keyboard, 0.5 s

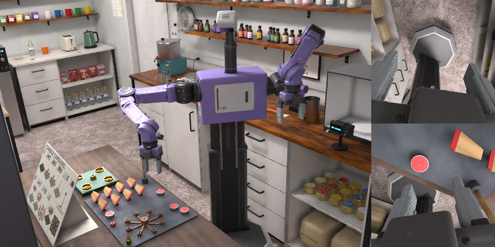R -205 851 1542, 0 100 0, -96 0 29, 52. L 414 630 1529, 0 100 0, -94 0 -34, 94. Base. Camera 987, -2 38 93, 100 7 0

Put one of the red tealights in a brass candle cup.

R> d9 f65 s5
